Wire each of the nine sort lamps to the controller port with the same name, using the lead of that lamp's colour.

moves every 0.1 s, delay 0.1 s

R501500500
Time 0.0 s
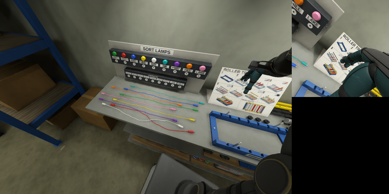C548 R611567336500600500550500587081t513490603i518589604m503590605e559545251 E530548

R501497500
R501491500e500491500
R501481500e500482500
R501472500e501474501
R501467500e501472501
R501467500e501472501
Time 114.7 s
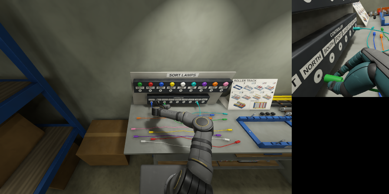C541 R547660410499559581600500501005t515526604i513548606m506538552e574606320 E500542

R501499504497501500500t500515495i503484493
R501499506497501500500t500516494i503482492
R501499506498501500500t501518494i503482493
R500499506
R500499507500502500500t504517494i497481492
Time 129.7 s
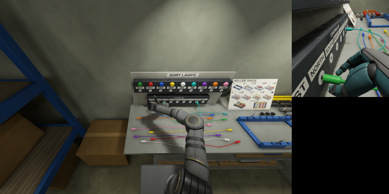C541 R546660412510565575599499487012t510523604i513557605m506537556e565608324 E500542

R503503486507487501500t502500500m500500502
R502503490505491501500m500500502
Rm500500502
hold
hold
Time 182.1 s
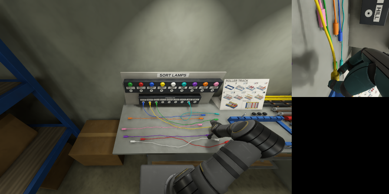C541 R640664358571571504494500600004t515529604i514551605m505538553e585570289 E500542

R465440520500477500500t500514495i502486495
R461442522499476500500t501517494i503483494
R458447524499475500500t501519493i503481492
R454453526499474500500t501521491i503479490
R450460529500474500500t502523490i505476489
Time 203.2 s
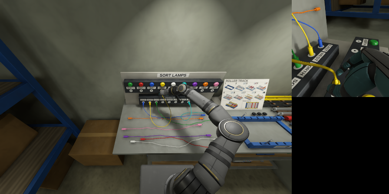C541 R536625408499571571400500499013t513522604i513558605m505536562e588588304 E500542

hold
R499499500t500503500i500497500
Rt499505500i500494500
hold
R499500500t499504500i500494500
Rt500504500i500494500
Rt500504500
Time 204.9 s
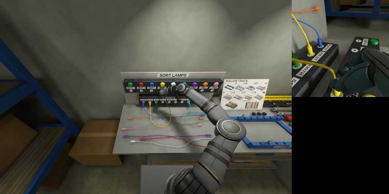C541 R536625410499571570400500499000t515530604i514545605m505537557e587589306 E500542

Ri501494498
Rt498505498i500495498
Rt498504499i500496499
R502500506t499508498i501493497m500500501
R502499507t499513496i502487495
R502499509t500516494i503484493m500501499
R502498511t499516494i502484493
R503499513
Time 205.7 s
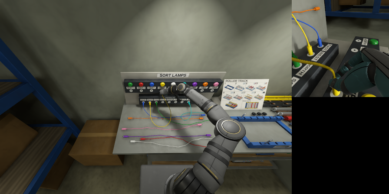C541 R536625410499571570400500498000t515531604i514544605m505537556e587589306 E500542

R503500514m500500498
R503500511
hold
R502501508
R501502504
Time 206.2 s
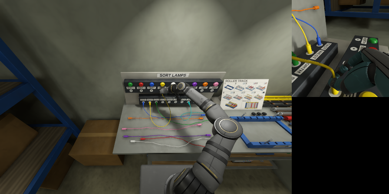C541 R536624412499571570400500498000t517531604i516544605m505537553e585589308 E500542

R500502501
R500502499
R500501499
hold
hold
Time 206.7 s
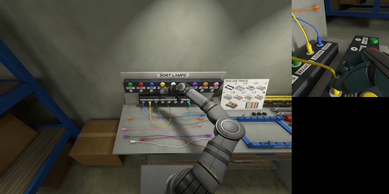C541 R536625411499571571400500499000t515531604i516544605m505537553e586589306 E500542

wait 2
R500499500t499509496i500491495m500500502
R500494494t498497499i498504499m500499506
R500487486t498489500i497514500m500499507
R500479477t498488500i498515500m500499507
R502475471i498512501m500500504
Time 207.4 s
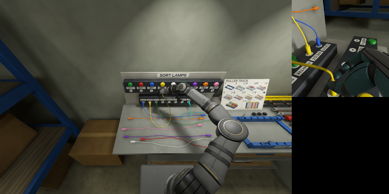C541 R536623408499571571400500499006t513525604i514552605m505536559e587587304 E500542

R509476471500502500500t500496500i499505500
R518480474500506500500
R534489479499511500500m500500501
R549499485499517500500
R559509489500520500500
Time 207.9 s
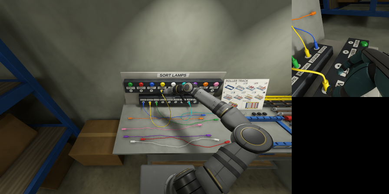C541 R545615397506571570400500509017t513519604i513560605m505536562e592579290 E500542

R564517491500522500500
R564523492500523500500
R563528493500523500500
R562531493500523500500
R562533493500524500500
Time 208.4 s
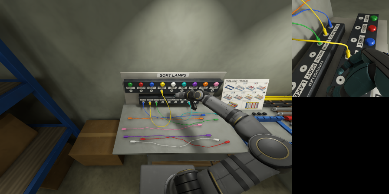C541 R568623394525571566407500536017t513519604i513560605m505536562e594575281 E500542

R562533493500524500500
R562533493500524500500
R562532493500523500500
R562532494499523500500
R562532494499523499500
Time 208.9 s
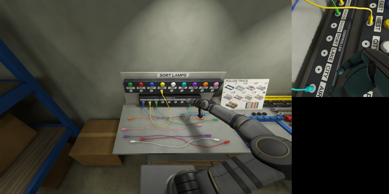C541 R593636391545571555423499564017t513519604i513560605m505536562e593572278 E500542

R562532494500524499500
R563532494500524499500
R563532494500524500500
R563532494500523500500
R563532494500523499500
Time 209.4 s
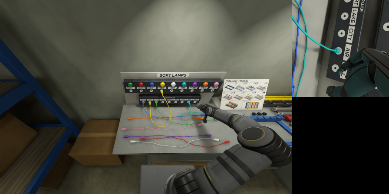C541 R621651388561571535450500587017t513519604i513560605m505536562e589572287 E500542

R562532494500523499500
R562532495500524499500
R560531495500523499500
R556530495500521499500
R545524496500517500500
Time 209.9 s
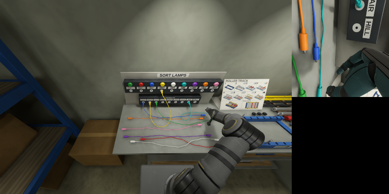C541 R644662385568571517477500597017t513519604i513560605m505536562e587579298 E500542

R532517498500512500500
R518510499500508500500
hold
hold
hold
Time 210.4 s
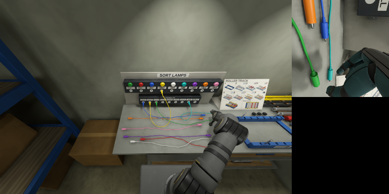C541 R655668384570571507491500600017t513519604i513560605m505536562e586587305 E500542

hold
R503510500
R506520499499499500500
R509528498
R509528498
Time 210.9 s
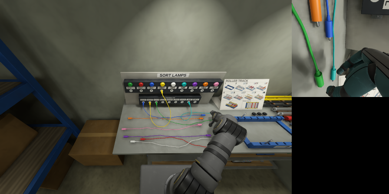C541 R656671384570571507491500600017t513519604i513560605m505536562e587589305 E500542

R507524499
R504517500
R502510500
hold
hold
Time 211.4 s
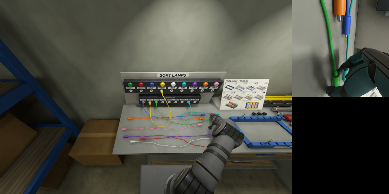C541 R658679383570571507490500600017t513519604i513560605m505536562e590597305 E500542

Rt500501500i500499500
Rt501506499i501494499m500500499
Rt501509498i501491498m500500497
Rt502515496i502485496
R500499500t502519494i503482494m500500497
R500498500t502516495i503484495m500500497
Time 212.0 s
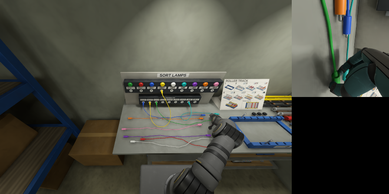C541 R658679383570571507490500600003t513528602i514551603m505536560e590598305 E500542

Rt501509498i501491497
Rt500504499i500494498m500500497
hold
Rt501508498i501493498m500500497
hold
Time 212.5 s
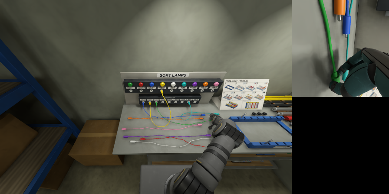C541 R658679383570571507490501600003t513528603i514551604m505536556e590597305 E500542

Ri500493498m500501498
hold
hold
Ri501491498m500501499
R500493500
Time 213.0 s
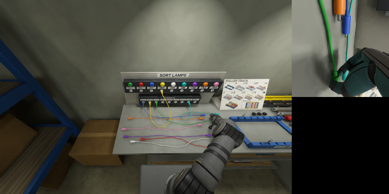C541 R658679383570571507490500600003t513529603i513551604m505537553e590597305 E500542

R499483500
R495469500500498500500
R488458500500496500500t501509498i502490497
R478451501500493500500
R467448502500491500500
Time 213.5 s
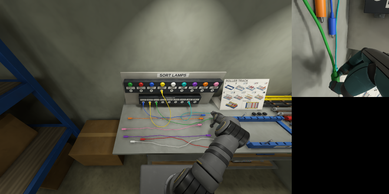C541 R656670383570571508488500599004t513528604i513551605m505538552e589591304 E500542

R458448503500488500500
R451448503500486500500t501513496i501487496
R448448503500485500500t502515494i502485494
R447447503500485500500t502518493i503482493
R445449505500484500500t502520492i504480491
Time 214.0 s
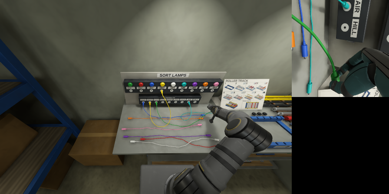C541 R639649385568571520471500596003t513529604i513551605m505538552e585573294 E500542

R444452507500484500500t502522490i504478489
R441457510500484500500t503523490i505477489
R439462512500484500500
R436468514500484501500
R433473516499484501500
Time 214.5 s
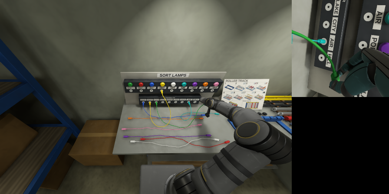C541 R616631388562570534451500587003t513529604i513550605m505538552e580562284 E500542

R431478518499485500500
R429481519500485500500t503520491i504480491
R428483520500485500500t501513495i502487495
R428484520500484501500t501509497i502490497
R428484517500484501500
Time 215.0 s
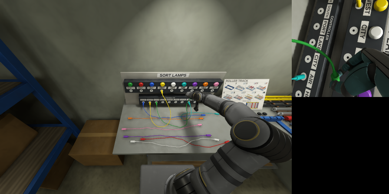C541 R588623396554571546434501575003t513529604i513550605m505538552e575558283 E500542

R429484511500484500500
R428485506500484500500
R428485502500484500500
R428488500500485501500
R428492499500485501500
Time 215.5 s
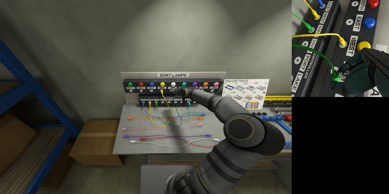C541 R556616400541571558418501558004t513528604i514551605m505538552e569556286 E500542

R427497499500485500500
R427501499500484500500
R427504499500484500500
R428505499500484501500
R428506499500484501500
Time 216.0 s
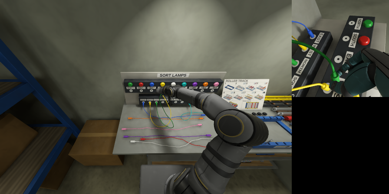C541 R529616400529571564409501541004t513528604i514551605m505538552e565556290 E500542

R428507499500484500500
R427507498500485500500
R427507498500485500500
R427507498500485501500
R428507499500484501500
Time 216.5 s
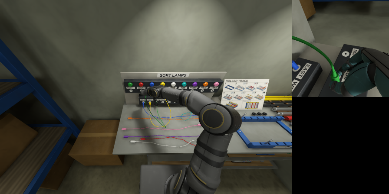C541 R500619399515571569402501521004t513528604i514551605m505538552e558558299 E500542

R433507501500485500500
R439508503500486500500
R450508509500489500500t502510497
R463510518500492500500
R477510525t502513496i501487495
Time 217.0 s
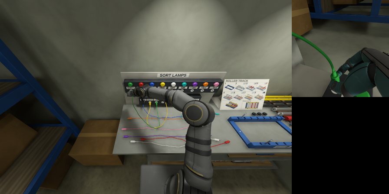C541 R475622401502571570400501502004t513528604i514551605m505538552e550566310 E500542

R489510527t502515495i502485494
R496507522501499501500t502518493i503482492
R500504513t503520492i504480491
Rt502518493i503482492
Rt502510497i502490497
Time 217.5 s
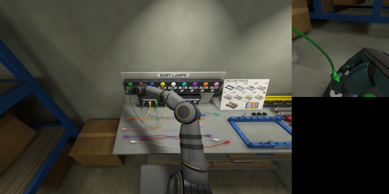C541 R470625409500571571400500499003t513529604i513550605m505538552e545576318 E500542

R501499501500500500500i502491497
Rt501510497
hold
hold
hold
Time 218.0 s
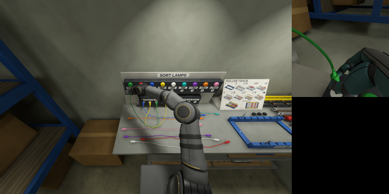C541 R470625410500571571400500499004t513528604i514551605m505538552e545577319 E500542

hold
hold
R501498499
hold
hold
R501499500
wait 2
R502498502495500500500
R502498504491501500500
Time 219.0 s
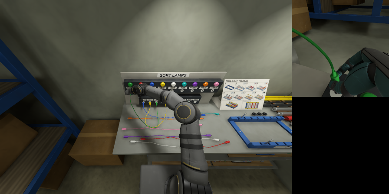C541 R470625409500571571400500499004t513528604i514551605m505538552e546577319 E500542

R502498506
R502499507495501500500
R501499506
R501499506
R501499505
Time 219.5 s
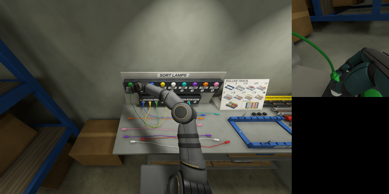C541 R471625411500576565400500500004t513528604i514551605m505538552e543580321 E500542

R502499505
Rt501511497i501489496
Rt501514495i501486494
Rt501517494i502484493
Rt502519492i504482492
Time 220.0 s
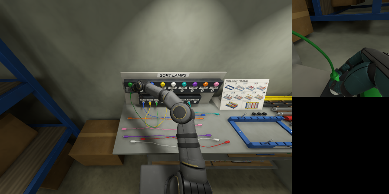C541 R471624413500576565400500500003t514528604i513550605m505538552e543581322 E500542

Rt502522491i504480491
Rt502524489i501477488
hold
Rt503523490
Ri502477489
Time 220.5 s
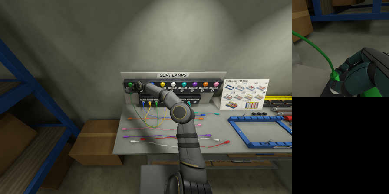C541 R471624413500576565400500500002t513529604i515550605m505538552e543581322 E500542

hold
R501500502500501500500t505529485i504472484
R501500503500503500500t505530484i505470483
R501499504500504500500t505532483i505469482
R502499506
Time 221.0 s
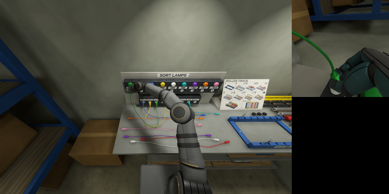C541 R471625413501577564400500501002t514530604i514550605m505538552e542581322 E500542

R504499508
R506500509
R506501510
hold
hold
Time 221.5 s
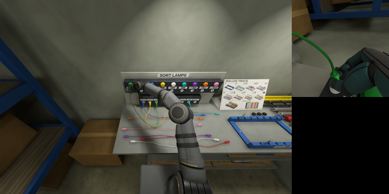C541 R471624414502577564400500503002t515530604i514550605m505538552e541582322 E500542

hold
hold
R505500506t501520492i503480491
R504500505t500503499i500496499
R503500503t500499500i500501500
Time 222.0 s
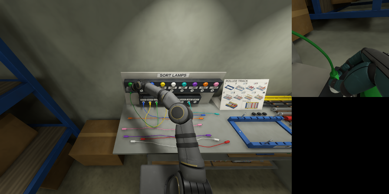C541 R471624414502577564400501503003t516530604i513551605m505538552e541582322 E500542

R502500501t500499500i501501500
R500500499t499498500i501501500
Rt499498500i500501500
Rt499496500i500503500
hold
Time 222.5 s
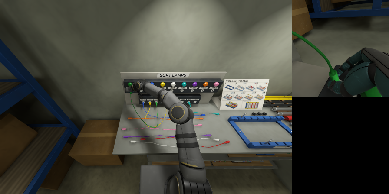C541 R471624414503576564400500504007t516527604i514554605m505538552e541581321 E500542

Rt499496500i500501500m500499502
Rt498497500i499500500m500500505
R501499498501500500500i499500500m500500505
R501500494502499500500i499501500m500500505
R500501490504498500500t499499500
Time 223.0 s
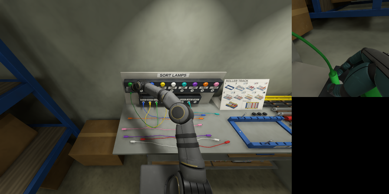C541 R471624414503576565400501504012t514522604i513556605m505537557e541581321 E500542

R500502487505497501500
R500502486505497501500m500500502
R500502486505497500500
R500501488504498500500m500500502
hold
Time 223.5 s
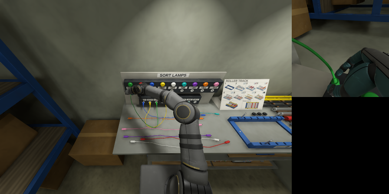C541 R470625409500571570400500500013t513521604i513557605m505537561e546576318 E500542

hold
Rm500500501
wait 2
Rt499504500i500496500
R501500501500499500500
Ri500495500
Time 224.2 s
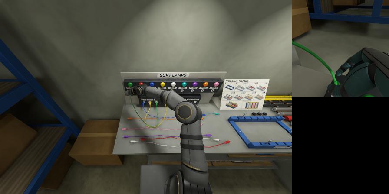C541 R470625408500571571400500499009t513524604i513555605m506537562e546575318 E500542

Rt500503500i500495500
Rt500503500i500495500
Ri500495500
Rt500503500
R501499501t500503501i500498500
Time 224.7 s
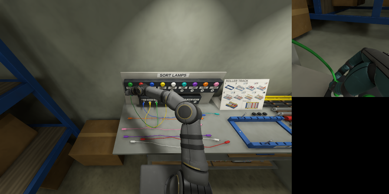C541 R470625408499571571400500499002t513528604i513548606m505537562e546576318 E500542

R501500503t500503501
R502500504t500501499i500497499
R502499506t500502500i500500499
R503499507t500502500i500501500
Rt500501500i500499500
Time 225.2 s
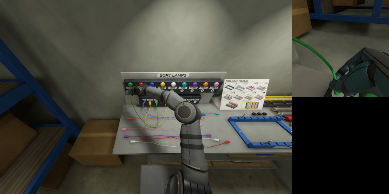C541 R471626409499571570400500499000t513529605i514547605m505537562e546577319 E500542

Rt500505498i501494499m500500499
Rt499506498i501493498m500500497
Rt499507498i501493498
Rt499508497i501493497m500500497
Rt499510497i501492497m500500497
R502499506t499511497i501491497
R502498507t499512496i501490496m500500497
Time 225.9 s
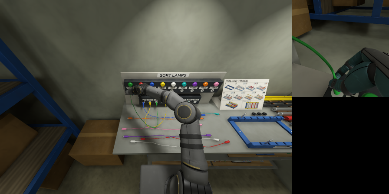C541 R471625410499571570400500498000t515530604i514545605m506537557e546577320 E500542

R502498509t500513496i502489496
R503498511t500513495i502487495m500500498
R503499512t500514494i502486494
R503499513t499515494i501485494m500500498
hold
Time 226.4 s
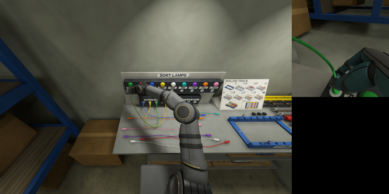C541 R470625411499571570400500498000t516532604i516545605m506537555e546578320 E500542

hold
R502500506
R501501502
R500501500
R499500498
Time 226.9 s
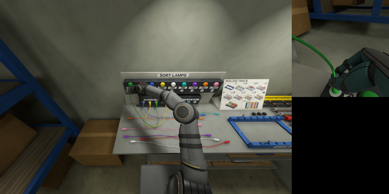C541 R470625411499571570400500499000t517532604i518544606m506537553e545579320 E500542

R499500497
hold
hold
R499499499
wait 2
R500499500t499513495i498487494
R500498499t499503498i497497497m500500503
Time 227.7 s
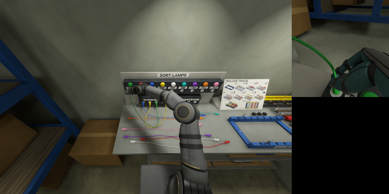C541 R470625410499571571400500499000t515532604i518543605m506537553e545577319 E500542

R500493493t498491500i495510500m500500505
R501486485t498487500i495516500m500500505
R502479476t498487501i497517500m500500505
R506475472500501500500t499493500i498509500m500500505
R514477475500503500500t500498500
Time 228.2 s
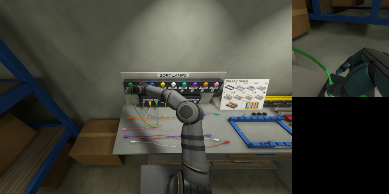C541 R470621405499571571400500499016t512520604i513559605m506537560e547574317 E500542

R525480481500506500500
R540486489500510500500i500499500
R554492495500513500500
R565496499499516500500
R571499501499517500500
